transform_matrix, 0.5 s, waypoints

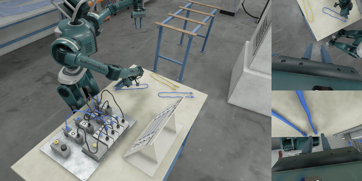R 327 -50 33, -70 -30 -65, 40 -92 0, 28. L 387 377 339, 19 -33 -92, -86 -51 1, 29. Base. Camera 644 -1180 1038, -11 74 -66, 98 21 6
right matrix: 0.596 0.401 -0.695 0.327 0.261 -0.916 -0.305 -0.050 -0.759 0.001 -0.651 0.033; gripper: 0.028
left matrix: 0.471 -0.861 0.190 0.387 -0.795 -0.508 -0.332 0.377 0.383 0.005 -0.924 0.339; gripper: 0.029
base: 0.000 0.000 0.000

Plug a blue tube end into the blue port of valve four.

right matrix: 0.594 0.409 -0.693 0.325 0.266 -0.912 -0.311 -0.050 -0.759 0.001 -0.651 0.018
left matrix: 0.471 -0.861 0.190 0.387 -0.795 -0.508 -0.332 0.377 0.382 0.005 -0.924 0.339
